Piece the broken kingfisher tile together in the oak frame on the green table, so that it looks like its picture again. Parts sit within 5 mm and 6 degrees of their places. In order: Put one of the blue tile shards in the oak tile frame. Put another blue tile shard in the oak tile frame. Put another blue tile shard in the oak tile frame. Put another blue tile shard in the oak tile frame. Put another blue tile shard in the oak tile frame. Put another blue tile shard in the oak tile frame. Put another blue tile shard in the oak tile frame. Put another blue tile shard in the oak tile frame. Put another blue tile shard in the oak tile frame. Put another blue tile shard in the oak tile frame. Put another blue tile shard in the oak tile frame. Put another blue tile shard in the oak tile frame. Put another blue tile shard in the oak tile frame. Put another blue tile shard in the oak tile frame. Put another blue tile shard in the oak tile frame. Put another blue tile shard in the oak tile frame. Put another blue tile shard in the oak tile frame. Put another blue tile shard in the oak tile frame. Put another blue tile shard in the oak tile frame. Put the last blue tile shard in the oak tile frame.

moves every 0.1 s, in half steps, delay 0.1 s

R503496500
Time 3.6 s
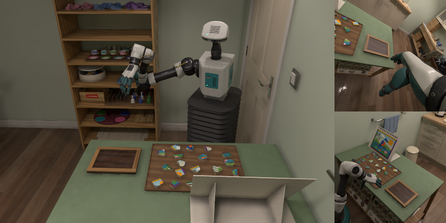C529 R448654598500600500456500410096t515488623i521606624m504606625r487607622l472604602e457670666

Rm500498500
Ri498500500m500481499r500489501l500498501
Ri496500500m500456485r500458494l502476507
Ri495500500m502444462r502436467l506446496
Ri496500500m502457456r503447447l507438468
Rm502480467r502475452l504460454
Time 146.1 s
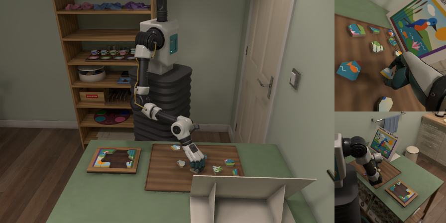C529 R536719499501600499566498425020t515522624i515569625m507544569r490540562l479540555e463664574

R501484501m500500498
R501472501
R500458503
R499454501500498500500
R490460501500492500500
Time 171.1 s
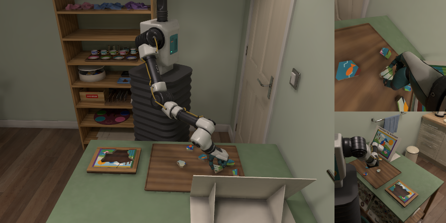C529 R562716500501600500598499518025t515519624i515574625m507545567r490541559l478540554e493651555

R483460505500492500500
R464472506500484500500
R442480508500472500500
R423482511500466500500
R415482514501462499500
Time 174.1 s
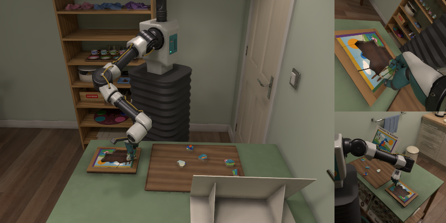C529 R450711517500600501459499591025t515519624i515574625m507545567r490541559l478540553e422618544

R484504504
hold
R501496501500500500500
hold
hold
R501500501t502506500
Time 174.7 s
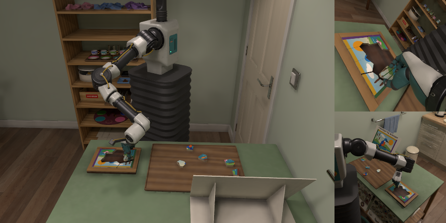C529 R446713517500600501454499589025t515519624i515574625m507545567r490541559l478540553e421617545

R503504500
R503508500
R503506500
R501504501t499505499
hold
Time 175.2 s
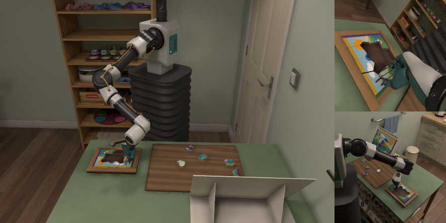C529 R447715517499600501454499589025t516520625i515574625m507545567r490541559l478540553e421622547

R499500501490500495500
R497502503481500488500
R497502506476500486500
R501500507482500489500
R503498506489500494500
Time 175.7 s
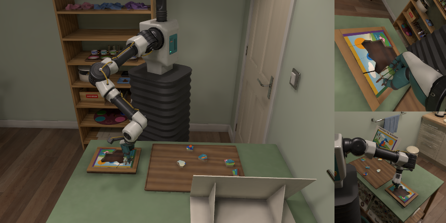C529 R446716517507599487455514588025t515520624i515574625m507545567r490541559l478540553e420606541

hold
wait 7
Rt500502500i500497500
Rt500501500i500499500
Rt500498500i500502500
Rt500496500i500504500
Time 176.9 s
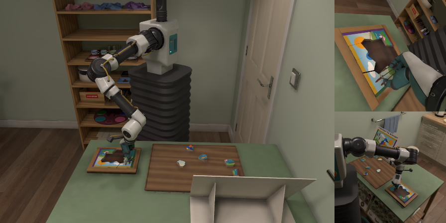C529 R446716517508599486455516588026t515519624i515575625m507545567r490541559l478540553e420603539

hold
Rt500496500m500500502r500500502l500500502
Rm500499505r500500503l500499504
Ri500501500r500500504
Rm500499505r499501503l501499504
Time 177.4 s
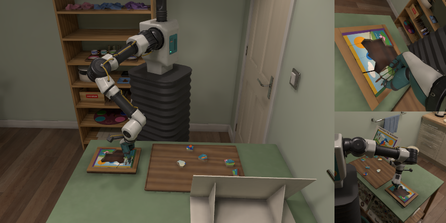C529 R446716517508599486455516588032t515515624i515579625m507544569r490541560l478540555e420603539

Rr500500502l500500502
Rr500500502
Rm500500501l500500501
hold
Rr500499501
R504496499
R504496496r500499501
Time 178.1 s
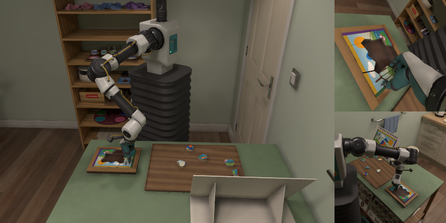C529 R446716517508599486455516588032t515514624i515579625m507543574r490541565l478539559e420604539

R506496495
R506494495
R503496500
R498496504
hold
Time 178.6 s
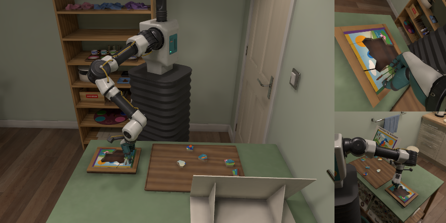C529 R447716516508599486455516588032t515514624i514579625m507543574r490540566l478539559e420606541

hold
hold
R501486501
R501480501
R500474500
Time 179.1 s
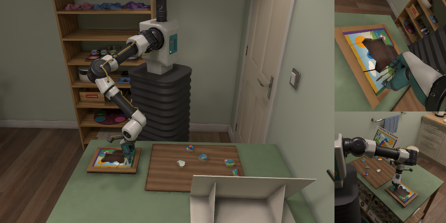C529 R447715516508599485455517588032t515514624i514579625m507543574r490540566l478539559e422600537

R503480500e587420435
R506488503e571450456
Re527484485
hold
hold
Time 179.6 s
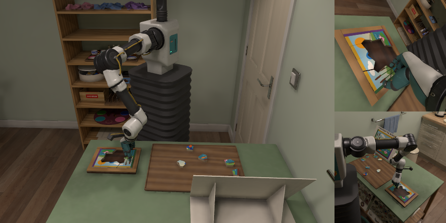C529 R447713516508599485455517588032t515514624i514579625m507543574r490540566l478539559e435589528

hold
hold
hold
R503494503
Re500500500
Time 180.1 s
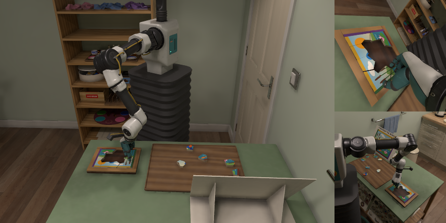C529 R447713516508599486455516588032t515514624i514579625m507543574r490540566l478539559e435589528

hold
hold
hold
R517484503501508501500t500497500i500503500e471516516
R535478503501516501500e435546539
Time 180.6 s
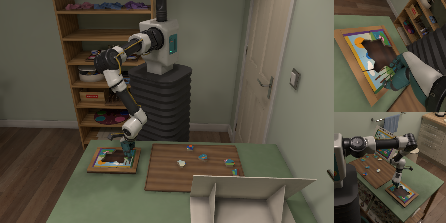C529 R447713516508599486455516588033t515514624i514579625m507543574r490540566l478539559e434590528

R555478501503524500500t500498500
R564482501503528500500
R572484501501532501500
R582486500501536501500
R595488499503538500500
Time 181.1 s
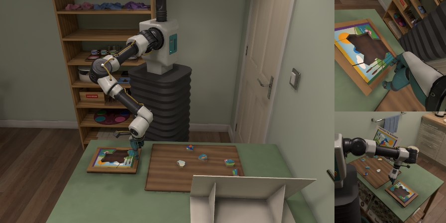C529 R461709516504599487476514596036t515512624i514582625m507543574r490540566l478539559e422611540

R598488499503540500500
R595488499503540500500
R595490499503540500500
R595492499503540500500
R595492499503540500500
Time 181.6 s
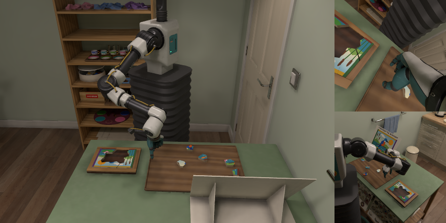C529 R485707515499599489510511599036t515512624i514582625m507543574r490540566l478539559e433633546

R593492498503540500500
R592494499503540500500
R592496499501540499500
R593496501503540497500
R593496498503540497500
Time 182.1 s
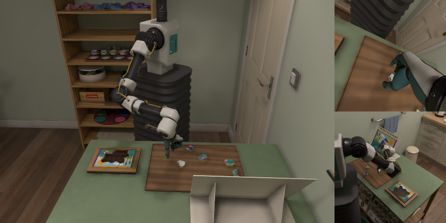C529 R508706514496600493543508590036t515512624i514582625m507543574r490540566l478539559e448645549

R593496498503540497500
R592498499501540499500
R591500500500540497500
R593500501500540497500
R593500501502540496500
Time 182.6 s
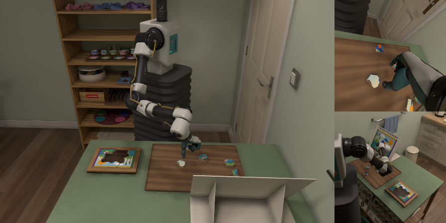C529 R531706514496600497571505570036t515512624i514582625m507543574r490540566l478539559e465653553

R593500501502540496500
R591502500500540497500
R591504500500540497500
R591504500500540497500
R591506500499540496500
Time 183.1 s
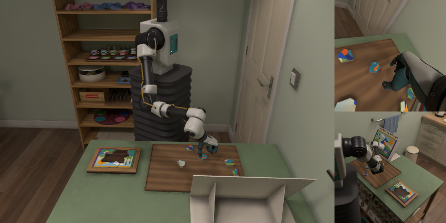C529 R554708513498600500591502542036t515512624i514582625m507543574r490540566l478539559e482656559

R591506500499540496500
R586508502499538496500
R578508501499534496500
R564510501499528496500
R547508500499522499500
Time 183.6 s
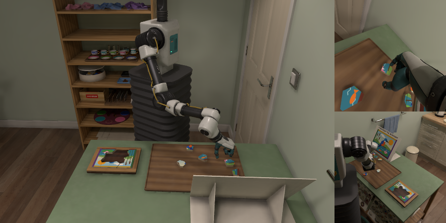C529 R573710512501600501599499514036t515512624i514582625m507543574r490540566l478539559e496656564

R528508501499514499500
hold
hold
hold
hold
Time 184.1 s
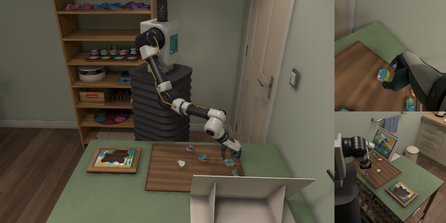C529 R580712512502600501600498503036t515512624i514582625m507543574r490540566l478539559e502654566

R500496503
hold
R500498503
hold
R500498500
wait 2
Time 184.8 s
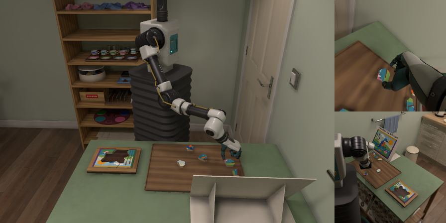C529 R580713512502600501600498503036t515512624i514582625m507543574r490540566l478539559e502654566

hold
R498512504
R500526506
R500530506
R501520504
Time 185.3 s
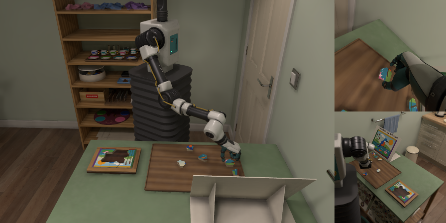C529 R580717512502600501600498503036t515512624i514582625m507543574r490540566l478539559e503654566

R500512503
R498506504
hold
R498500504
hold
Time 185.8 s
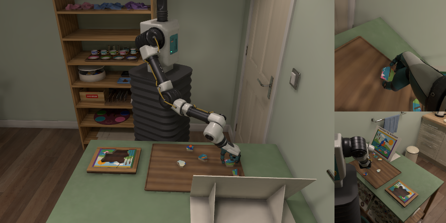C529 R580719512502600501600498503036t515512624i514582625m507543574r490540566l478539559e503654566

Rt500506500i500495500
hold
Ri500495500
Rt500504500i500495500
Rt500503500i500495500
Rt500499500i501500500
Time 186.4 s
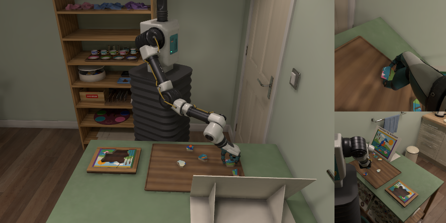C529 R580719512502600501600498503028t515517624i514577625m507543574r490540566l478539559e503654566

R499496501t500504500i501496500m500500499r500500499l501500499
Rt501505499m500500497r500500497l501500497
Rt501507499i501494499
Ri500494499m500500497r500500497
Ri500493499m500500497r500500497l500500498
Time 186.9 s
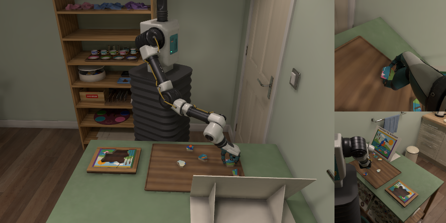C529 R580719512502600501600498503027t515518624i515576625m507543571r490540563l479539557e503654566

Rm500500497
Rm500500497r500501498l500501498
R500492503
R500480503
R500464503t500506499m500501499r499501499l500501499
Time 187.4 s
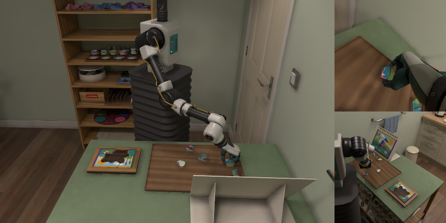C529 R580719512502600501600498503027t515518624i514575625m507543567r491541560l479540554e503654566

R500448503
R500442503
R499458501
hold
hold
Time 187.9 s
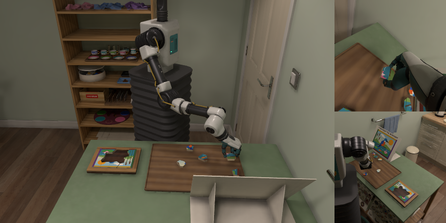C529 R580709512502600500600498503027t515518624i514575625m507544566r490541559l478541554e501655566

hold
hold
B498499499
B493497495
B486493489
B479489483
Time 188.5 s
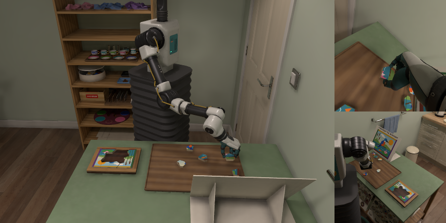C529 R578709511502600501600498502027t515518624i514575625m507544566r490541559l478541554e499655566

B472485478
B465482474
B460479469
B456477466
B453476464
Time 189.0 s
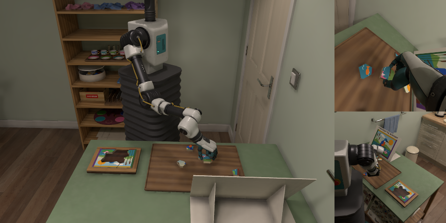C529 R541709506502600500600498491027t515518624i514575625m507544566r490541559l478541554e468655569

B450476463
B450476462
B451476462
B454476464
R504498502 B456477466
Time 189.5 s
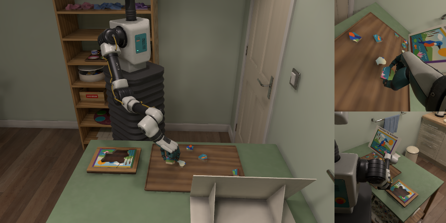C529 R499709506502600500598498479027t515518624i514575625m507544566r490541559l478541554e438655576

B460480469
B466483473
B471485478
B479489484
B487493490
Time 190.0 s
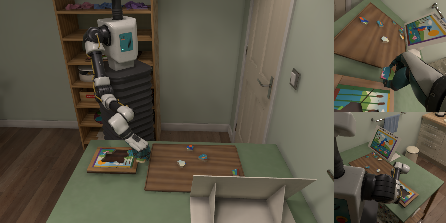C529 R463709509502600500595498469027t515518624i514575625m507544566r490541559l478541554e407655586

R504500499500500503500 B494497495
R506500497
hold
Rt499506499
hold
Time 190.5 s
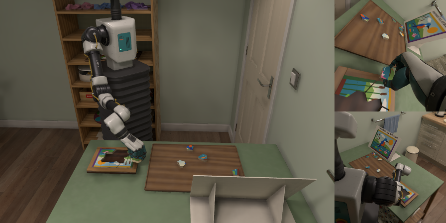C529 R461709509501600500595499469027t515518624i514575625m507544566r490541559l478541554e405655587

hold
hold
hold
hold
hold
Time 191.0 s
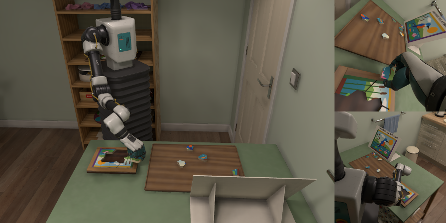C529 R461709509501600500595499469027t514518624i514575625m507544566r490541559l478541554e405655587

hold
R478484512500496500500
R451472521500494500500
R418472532500490500500
R398480543500486500500
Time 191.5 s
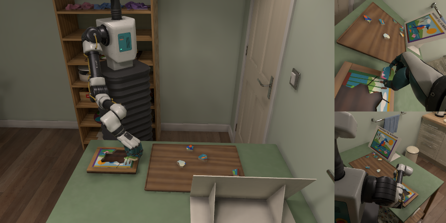C529 R455706511501600500596499471027t514518624i514575625m507544566r490541559l478541554e401656588

R386494548500484500500
R389506548501484499500
R398520543501486499500
R412528538501488499500
R435530527501490499500
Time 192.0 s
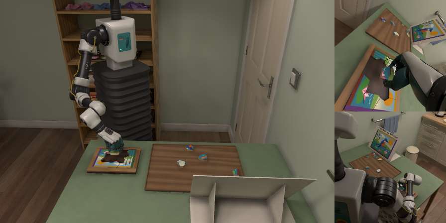C529 R429708522502600499599498483027t514518624i514575625m507544566r490541559l478541554e371658594

R457528518
R480516511t501506500
hold
R501498501
hold
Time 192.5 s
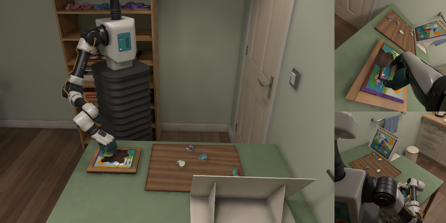C529 R421713526502600500599498487027t515517625i514575625m507544566r490541559l478541554e361656597

hold
hold
R501500501501500501500
R501504501
R501508501
R501510501
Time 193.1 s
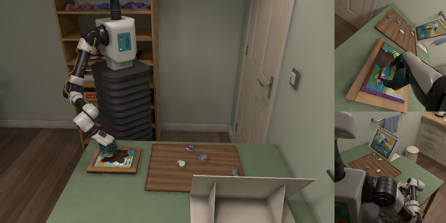C529 R421714525502600501599498487027t515517625i514575625m507544566r490541559l478541554e362656597

R501506501
R500502503500500503500
R501502504501500513500
R504504504503500524500
R507504502503500527500
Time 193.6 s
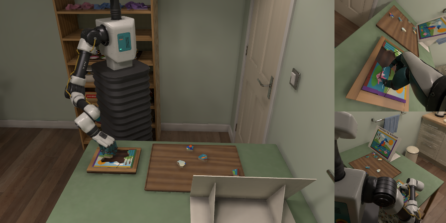C529 R421715526497600501599504487027t515518625i514575625m507544566r490541559l478541554e364657597

R507502502503500524500
hold
R503498500500500506500
hold
R501496501
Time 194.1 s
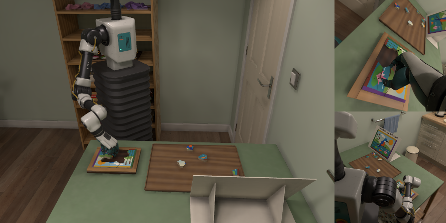C529 R421716526483599503598517487027t515518625i514575625m507544566r490541559l478541554e373660596

hold
hold
Rt501505499i501495499
Rt500502500i500498500
Rt500499500i500501500
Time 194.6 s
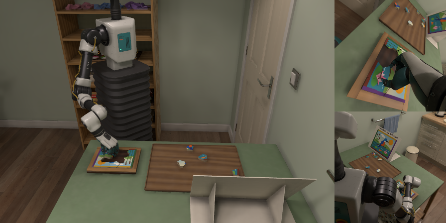C529 R421716526483599503598517487027t515518625i515575625m507544566r490541559l478541554e373660597

Rt500497500i500503500
Rt500495500i500505500
hold
Rm500499504r500500502l500500502
Rm500499505r500499505
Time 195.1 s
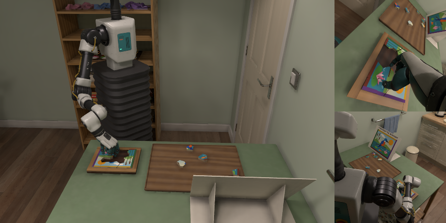C529 R421716526483599503598517487035t515513625i514581625m507544567r490541560l478541554e373660597

Rm500500506l501498505
Rm500500504r500499504l501498503
Rr500500502l501499503
Ri501500500m499500502r500500502
Rr500500501l500500501
hold
R500492503
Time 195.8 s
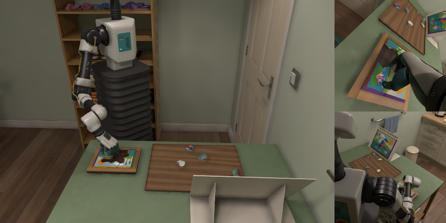C529 R421716526483599503598517487035t515512625i515581625m506544574r490540566l479539559e373660597

R500482503
R501472501
R501462501
R501464501
R501478501
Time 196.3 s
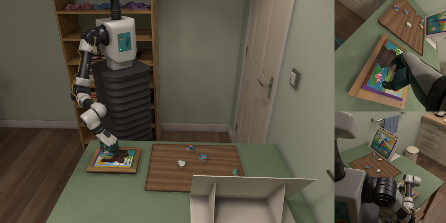C529 R421712526483599503598517487035t515512625i515581625m506544574r490540566l478539559e371659596

hold
R501496501
hold
hold
B503503500
B509508500
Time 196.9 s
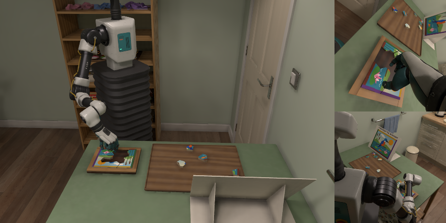C529 R421709526483599503598517487035t515512625i515581625m506544574r490540566l478539559e371659595

B516514500
B522521500
B529527500
B535533500
B540537500
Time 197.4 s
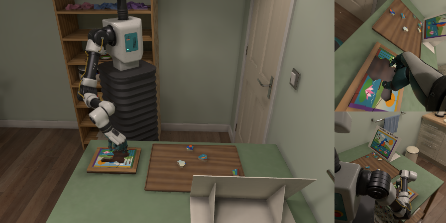C529 R436709523483599503598517487035t515512625i515581625m506544574r490540566l478539559e383659593

B544541500
B547544500
B550547500
B552549501
B553549501
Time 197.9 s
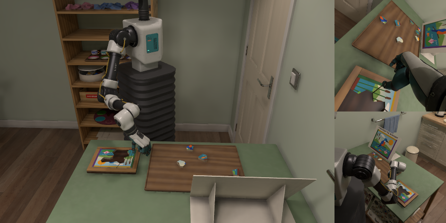C529 R472709517483599503598517487035t515512625i515581625m506544574r490540566l478539559e421659587

B553549500
B551548500
B549546500
B546544500
B542539500
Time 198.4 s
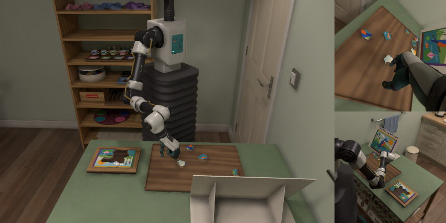C529 R505709511483599503598517487035t515512625i515581625m506544574r490540566l478539559e450659581

B537534500
B532529500
B526524500
B519518500
B512512500
